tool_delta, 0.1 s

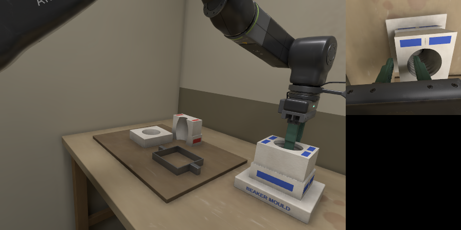R 316 173 466, -1 100 0, -72 -1 -69, 41. Base. Camera 289, 2 24 97, 100 -7 0

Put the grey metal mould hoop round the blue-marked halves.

R500500471 B500500500
